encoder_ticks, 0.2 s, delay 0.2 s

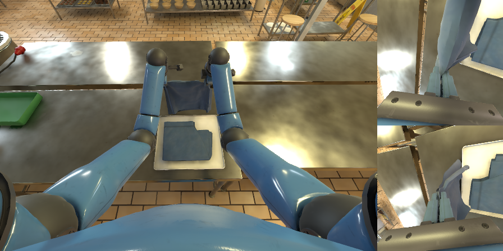R joints -10 43 81 0 -98 -85, 724 -96 302, 41 8 -91, -90 -8 -42, 7. L joints -10 42 83 -7 -100 99, 720 131 304, 43 5 -90, -90 -2 -43, 8. Torso joints 841. Base. Head 0 57. Camera 102 0 853, 54 0 -84, 0 -100 0
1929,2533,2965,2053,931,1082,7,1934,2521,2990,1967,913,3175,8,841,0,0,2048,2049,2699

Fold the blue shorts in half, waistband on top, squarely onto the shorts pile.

1927,2557,2871,2050,1027,1076,6,1947,2535,2914,1967,1002,3177,4,841,0,0,2048,2048,2699
